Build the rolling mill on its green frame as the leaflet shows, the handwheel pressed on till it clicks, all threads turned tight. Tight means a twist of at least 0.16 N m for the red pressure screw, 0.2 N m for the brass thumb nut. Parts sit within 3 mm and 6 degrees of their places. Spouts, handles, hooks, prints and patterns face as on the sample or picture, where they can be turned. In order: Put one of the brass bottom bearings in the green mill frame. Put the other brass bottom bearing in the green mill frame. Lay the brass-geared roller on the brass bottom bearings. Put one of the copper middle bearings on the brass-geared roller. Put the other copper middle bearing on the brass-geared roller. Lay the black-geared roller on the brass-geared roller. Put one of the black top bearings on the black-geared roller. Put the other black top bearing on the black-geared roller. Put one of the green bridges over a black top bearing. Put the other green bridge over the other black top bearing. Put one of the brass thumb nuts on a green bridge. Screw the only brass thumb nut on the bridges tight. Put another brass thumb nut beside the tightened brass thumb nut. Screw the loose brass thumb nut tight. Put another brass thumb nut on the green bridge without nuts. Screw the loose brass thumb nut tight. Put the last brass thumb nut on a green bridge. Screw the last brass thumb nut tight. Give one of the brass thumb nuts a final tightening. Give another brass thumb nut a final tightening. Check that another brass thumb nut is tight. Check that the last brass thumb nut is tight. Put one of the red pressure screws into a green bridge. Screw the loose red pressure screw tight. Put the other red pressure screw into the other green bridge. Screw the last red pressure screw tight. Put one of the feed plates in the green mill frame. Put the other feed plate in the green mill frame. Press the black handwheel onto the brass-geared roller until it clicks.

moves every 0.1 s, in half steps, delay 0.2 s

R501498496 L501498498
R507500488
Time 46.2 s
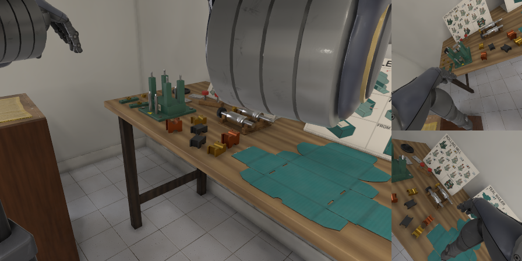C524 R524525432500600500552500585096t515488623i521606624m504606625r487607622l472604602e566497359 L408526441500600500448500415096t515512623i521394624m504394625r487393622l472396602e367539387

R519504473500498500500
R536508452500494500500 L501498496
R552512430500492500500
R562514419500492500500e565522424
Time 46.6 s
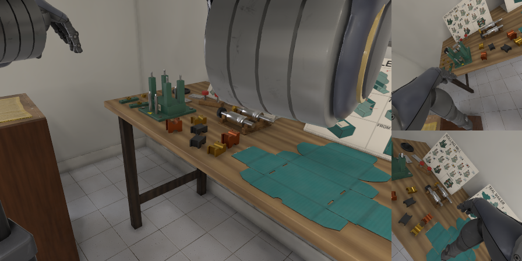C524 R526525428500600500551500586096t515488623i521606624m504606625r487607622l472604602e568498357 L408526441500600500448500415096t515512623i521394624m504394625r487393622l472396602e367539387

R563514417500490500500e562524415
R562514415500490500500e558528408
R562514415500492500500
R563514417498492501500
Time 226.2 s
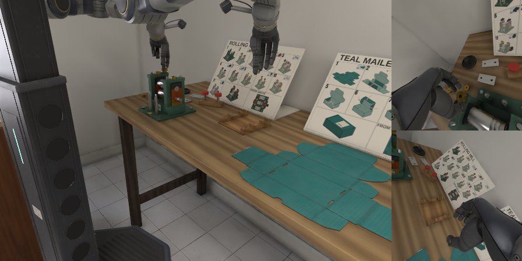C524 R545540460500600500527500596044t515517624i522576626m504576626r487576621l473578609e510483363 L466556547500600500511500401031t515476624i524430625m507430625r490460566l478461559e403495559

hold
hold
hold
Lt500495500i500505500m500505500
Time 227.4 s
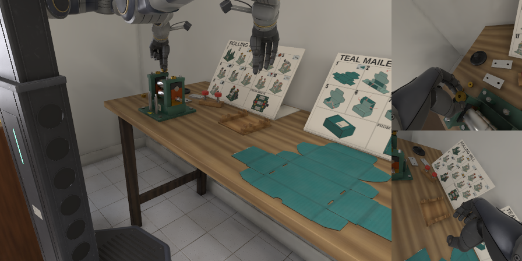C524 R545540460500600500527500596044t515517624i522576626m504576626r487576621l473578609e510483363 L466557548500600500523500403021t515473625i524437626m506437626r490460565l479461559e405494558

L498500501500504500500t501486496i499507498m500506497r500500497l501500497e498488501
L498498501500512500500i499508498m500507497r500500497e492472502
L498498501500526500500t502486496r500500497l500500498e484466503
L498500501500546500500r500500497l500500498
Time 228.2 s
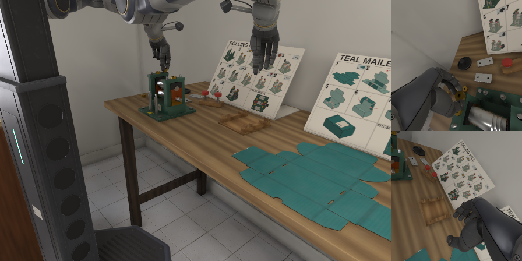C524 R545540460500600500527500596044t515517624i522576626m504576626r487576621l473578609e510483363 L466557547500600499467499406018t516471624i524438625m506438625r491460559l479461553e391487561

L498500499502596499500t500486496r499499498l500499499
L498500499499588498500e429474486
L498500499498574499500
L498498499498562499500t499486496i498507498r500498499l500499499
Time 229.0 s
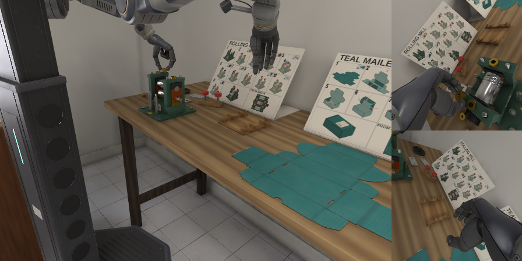C524 R545540460500600500527500596044t515517624i522576626m504576626r487576621l473578609e510483363 L466557547499600500400499496018t516470624i524437625m506438625r490457556l478458551e366481558

L498498499499560498500
L498500499500572500500e519568509
L498500499500586500500t498487497
L498498499500596500500e568542511
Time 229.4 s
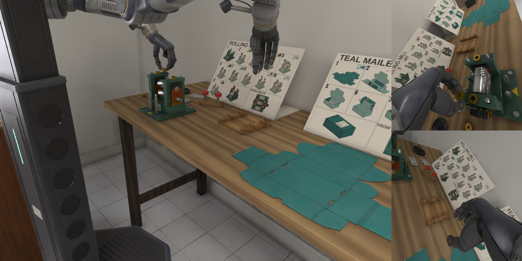C524 R545540460500600500527500596044t515517624i522576626m504576626r487576621l473578609e510483363 L466557548500600500409500542018t516470624i524437625m506437625r490457556l478458551e367494560

L498498499502602499500
L498500499502606499500e602512505
L498500499500606500500e608496499
L498498499500604500500
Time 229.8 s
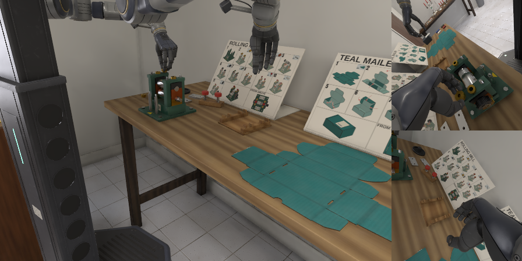C524 R545540460500600500527500596044t515517624i522576626m504576626r487576621l473578609e510483363 L466557548500600500462500593018t514470624i524437625m506437625r490457556l478458551e384501561

L498498499500604500500e604488484
L498498499502592499500
L498498499502574499500
L498498499502546501500
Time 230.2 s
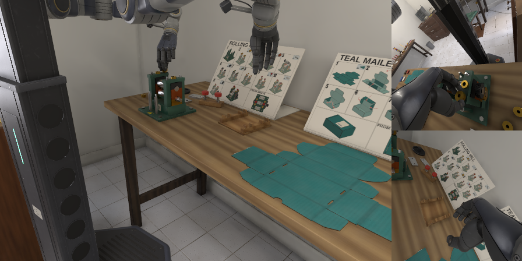C524 R545540460500600500527500596044t515517624i522576626m504576626r487576621l473578609e510483363 L466557547501600499535501594018t514470624i524437625m506437625r490457556l478458551e405499558

L498498499502520501500e523492493
hold
hold
hold
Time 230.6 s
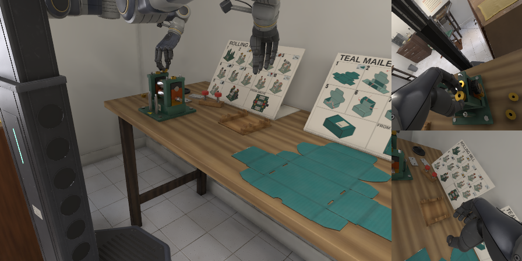C524 R545540460500600500527500596044t515517624i522576626m504576626r487576621l473578609e510483363 L466557547500600499554501584018t514470624i524437625m506438625r490457556l478458551e410498557

hold
Le498518499
Le499530498
L498498499500498500500t500492498i499504499m500503499
L498494499500494500500t500499500i500501500m500501500
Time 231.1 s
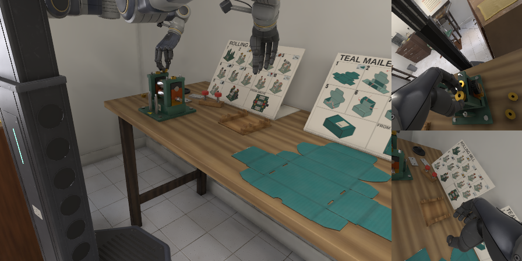C524 R545540460500600500527500596044t515517624i522576626m504576626r487576621l473578609e510483363 L466557547500600500554500584018t514470624i524437625m506438625r490457556l478458551e410501557

L498490499500486500500t500501500i500499500m500499500
L496490499500474500500t500503500i500497500m500497500
L496494499502454499500t500504500i500496500m500495500
L496498501502422499500t500505500i500494500m500494500r500501502l500501501
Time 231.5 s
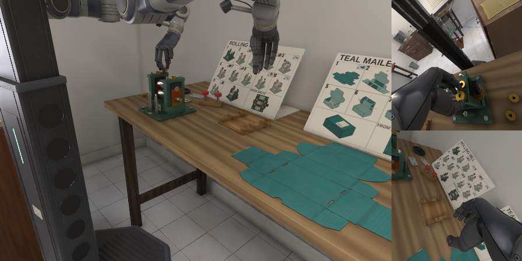C524 R545540460500600500527500596044t515517624i522576626m504576626r487576621l473578609e510483363 L466556547500600500550500587019t514471625i524437626m506437625r490457556l478458551e409502557

L496500501500402500500r500502506l501502505e410524514
L496500499499394498500t501502500r500501505l500502504
L498498499499394498500r500501503l501502504e394518502
L498498499499394498500r500500502l501501504
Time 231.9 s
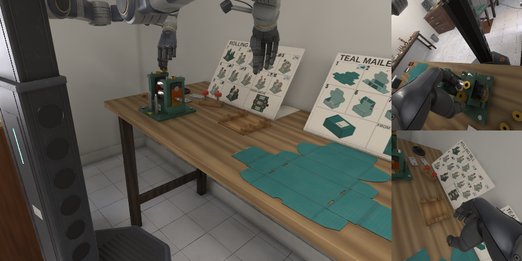C524 R545540460500600500527500596044t515517624i522576626m504576626r487576621l473578609e510483363 L466556547499600501489499599030t514476625i524430626m506431625r490459560l478460554e389507560

L498498499499394498500r500500502l501500504e405502491
L498500499499398498500r500500502
L498500499500406500500r500500502e439474491
L498498499500418500500r500500502
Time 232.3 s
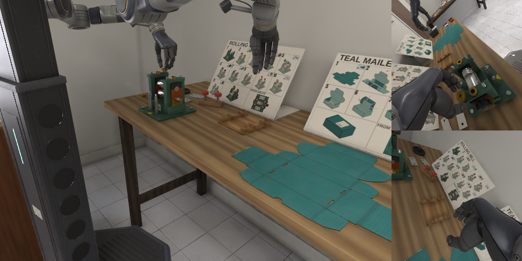C524 R545540460500600500527500596044t515517624i522576626m504576626r487576621l473578609e510483363 L466556547500600500421500561031t515477625i524430626m506430625r490459563l479461559e369508559

L498498499499428498500r500500502
L499500498499430498500e488444501
L499500498500430500500r500501501
L499498498500432500500
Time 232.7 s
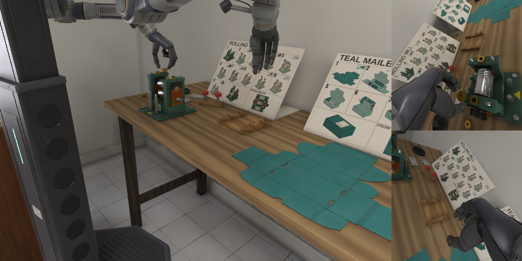C524 R545540460500600500527500596044t515517624i522576626m504576626r487576621l473578609e510483363 L465556548500600500400500505031t515477625i524430626m506430625r490459565l479461559e362498558

L498500499500430500500
Re503500503 L498500501500420500500e550506512
L500498500499410498500
L500498500500402500500e594512514
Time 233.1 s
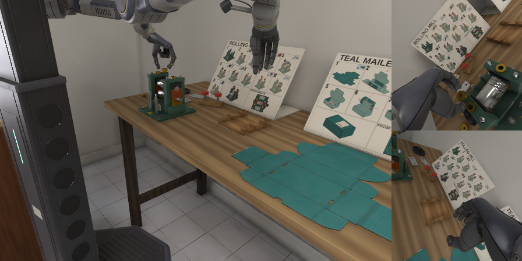C524 R545540460500600500527500596044t515517624i522576626m504576626r487576621l473578609e510483363 L465556547499600500408499461031t515477625i524430626m506430625r490460566l479461559e366495559

L500498500500396500500
L500498500502394501500e620518498
L498500499501394502500e616504489
L495506497501414502500e592486485
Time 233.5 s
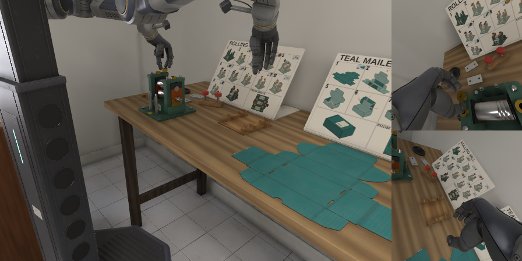C524 R545540460500600500527500596044t515517624i522576626m504576626r487576621l473578609e510483363 L466556547501600500466500406031t515477625i524430626m506430625r490460566l479461559e391499561

L496510499501442502500e559476489
L496508499500468500500e531482493
hold
hold
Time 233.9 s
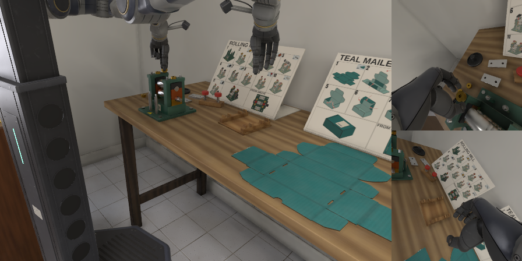C524 R545540460500600500527500596044t515517624i522576626m504576626r487576621l473578609e510483363 L466557548500600501521501402031t515477625i524430626m506430625r490460566l479461559e405496559

hold
Lt500497500i500502500m500501500
Lt500494500i500506500m500505500
hold
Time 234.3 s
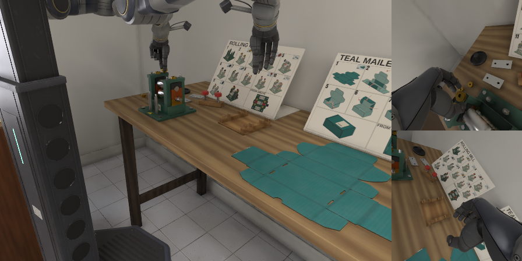C524 R545540460500600500527500596044t515517624i522576626m504576626r487576621l473578609e510483363 L466557547500600500523500403030t515476625i524430626m506430625r490460566l479461559e405496559

Lt500495500i500506500m500505500
Lt500500499i500506500m500505500
Li500501500m500505500
Lt500496499i499503499m500500499
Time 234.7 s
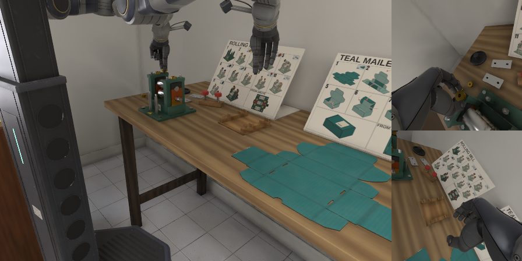C524 R545540460500600500527500596044t515517624i522576626m504576626r487576621l473578609e510483363 L466557547500600500523500403021t515472625i524436626m506436625r490460566l479461559e405496559

Lt501489498i499504498m500501498r500500498l500500499
Lt501486497i499506498m500503498r500500497l500500497
L498500499500502500500r500500497
L498500501498506501500t500489497i499507498r500500497l501500497e496486501
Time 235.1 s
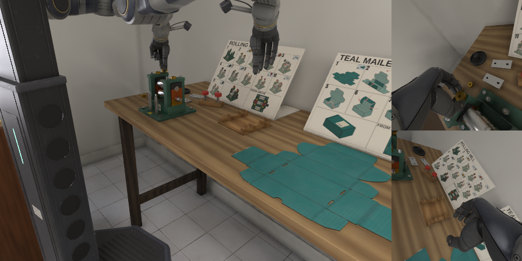C524 R545540460500600500527500596044t515517624i522576626m504576626r487576621l473578609e510483363 L466557547500600500523500403019t515471624i524437626m506437625r490460564l479461558e405496559

L498500501498516501500m500504499r500500497e490470503
L498500501500530500500r500500497l501499498
L498500501500556500500t501489497r500500497l500500498e453474510
L496500501500584500500t501488497i499507498m500505498l500500498
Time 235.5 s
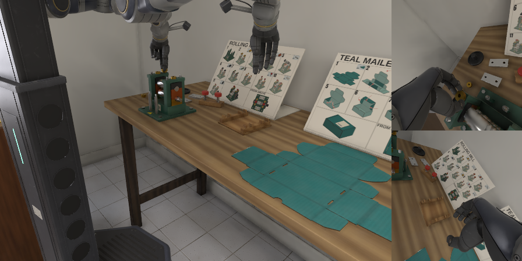C524 R545540460500600500527500596044t515517624i522576626m504576626r487576621l473578609e510483363 L466557547500600500514500401018t515470624i524437626m506437625r490460561l479461555e404492559

L496500501499598498500t502487497i499507498r500499497l500500498
L498500501499602498500t502485496i499508498m500505498l500499498
L498500499499600498500e396488495
L498502499500594500500r499499499l500499499
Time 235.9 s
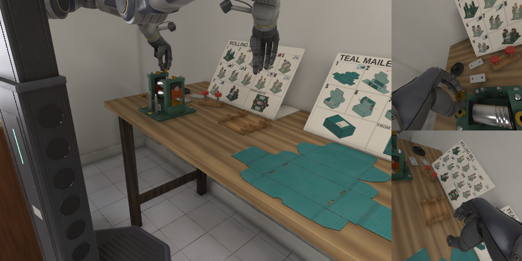C524 R545540460500600500527500596044t515517624i522576626m504576626r487576621l473578609e510483363 L466557547499600499453499412018t515471624i524437625m506437625r491460558l479460553e389488561

L498502499500586500500l500499499
L498502499499572498500e457478488
L498500499498562499500i498509497m500506498r500498499
L498500501498560499500
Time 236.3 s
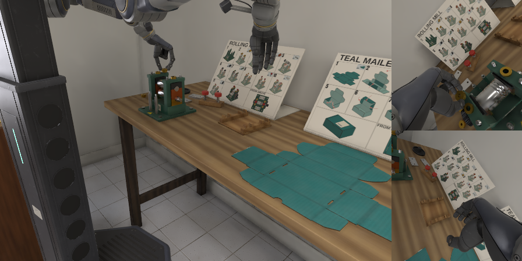C524 R545540460500600500527500596044t515517624i522576626m504576626r487576621l473578609e510483363 L466557547499600500406499467018t515470624i524437626m506437625r490459556l478459551e368483559

L498502501498558499500
L498500501499558498500e487572504
L498500499499560498500e493590504
L498502499500568500500
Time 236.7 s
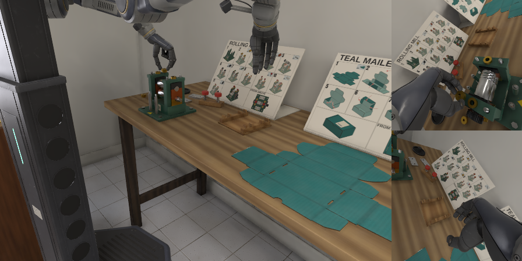C524 R545540460500600500527500596044t515517624i522576626m504576626r487576621l473578609e510483363 L466557548500600500401500511017t515470624i524437626m506437625r490457556l478459551e364489559

L498502499500582500500
L498502499500592500500
L498500499500600500500e583524511
L498500499500604500500
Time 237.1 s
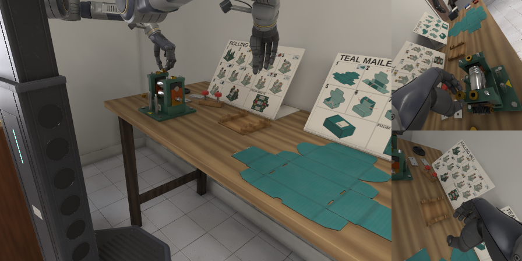C524 R545540460500600500527500596044t515517624i522576626m504576626r487576621l473578609e510483363 L466557548500600500423500564017t515470624i524437626m506437625r490457556l478459551e371503560

L498500499500604500500e606494504
L498502499500604500500
L498500499502604501500e609484488
L498500499502600501500
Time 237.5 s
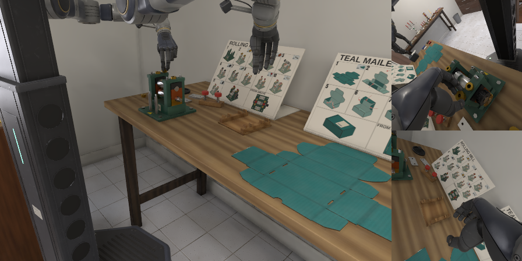C524 R545540460500600500527500596044t515517624i522576626m504576626r487576621l473578609e510483363 L466557548500600499490501600017t515470624i524437626m506437625r490457556l478459551e392503561

L498500499500584500500e582484482
L498500499500562500500e556476485
L496500499500532500500
hold
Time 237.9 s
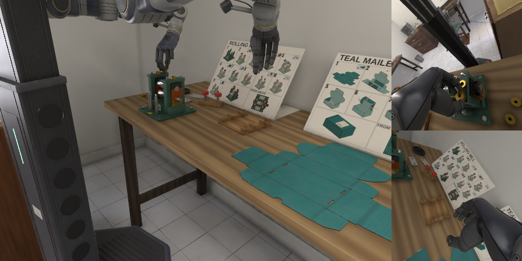C524 R545540460500600500527500596044t515517624i522576626m504576626r487576621l473578609e510483363 L466557547500600499551501586017t516470624i524437626m506438625r490457556l478459551e409499557

hold
L498496499502496499500t501487497i499508498m500504499
L498494499502490499500t501494499i499504499m500502499
L496492499500480500500t500501500i500499500m500499500
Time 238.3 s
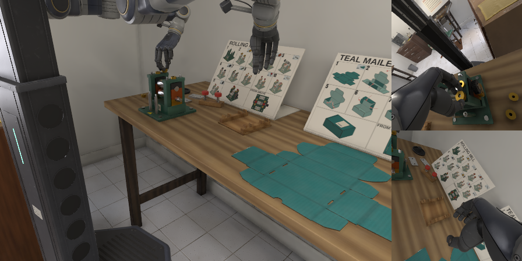C524 R545540460500600500527500596044t515517624i522576626m504576626r487576621l473578609e510483363 L466557547500600500553500585017t515470624i524438625m506438625r490457556l478459551e409498557

L496496499500464500500t500506501i500495501m500497500
L498498501500434500500t500508501i501494501m500495501e446506514
L498498501500408500500t500507500i500493500m500494500r500500501l500500501
L496498499500396500500m500495500r500502504l500501503e400510515
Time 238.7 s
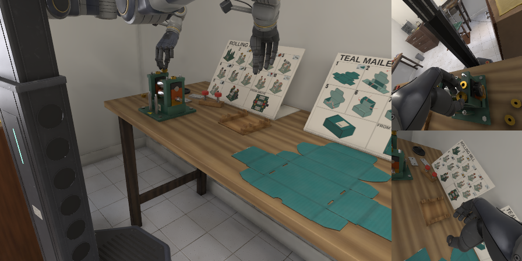C524 R545540460500600500527500596044t515517624i522576626m504576626r487576621l473578609e510483363 L466556547500600500526500597020t516471624i524436626m506436625r490457556l478459551e402499559

L496498499499392498500r500501503
L498498499501392498500r500502506l501502505e392498501
L498498499501394498500l500500503
L498498501500396500500r500500504l500500503e414470490
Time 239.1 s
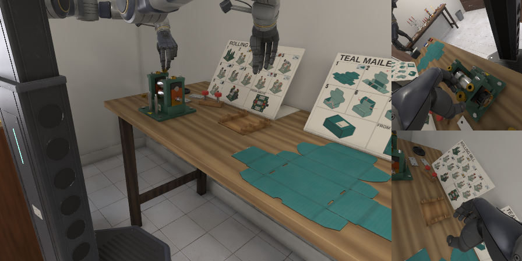C524 R545540460500600500527500596044t515517624i522576626m504576626r487576621l473578609e510483363 L466556547500600500448499586030t515475624i524431625m506431625r490459560l478460554e380500561

L500498500499400498500r500500502l500500502e438438489
L498498499499416498500r500500502
L497498497499432498500r500500502l500500501e486420489
L498500499500440500500l501500501e505424490
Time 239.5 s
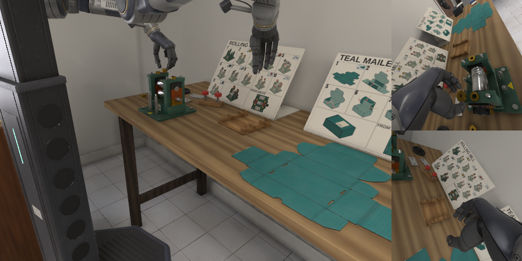C524 R545540460500600500527500596044t515517624i522576626m504576626r487576621l473578609e510483363 L466556548500600500405500530030t515476624i524430625m506431625r490460564l478460558e366489559

L498500499500442500500r500500501e508452493
L499498498500442500500e508486500
L499498498499442498500l500501501
L499498498499442498500
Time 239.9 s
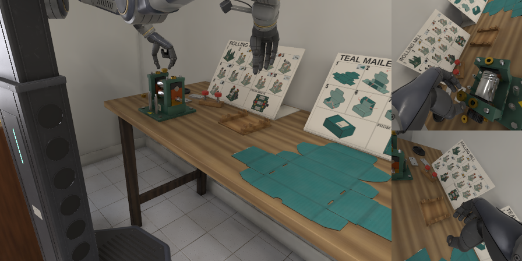C524 R545540460500600500527500596044t515517624i522576626m504576626r487576621l473578609e510483363 L465556547499600500401499486030t515476624i524430625m506431625r490460566l479460559e367478558

L498500499500436500500
L500498500500422500500
L500498500502410499500e575520515
L501498502502402499500e597516511
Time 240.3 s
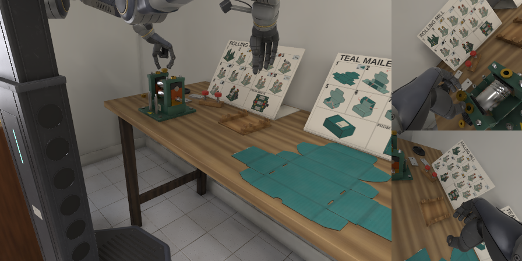C524 R545540460500600500527500596044t515517624i522576626m504576626r487576621l473578609e510483363 L465556547499600499415499447030t515476624i524430625m506431625r490460566l479461560e371479559

L500500500500396500500e611520502
L498500499500392500500e613524494
L497500497501400502500
L497506497501426502500e573520487
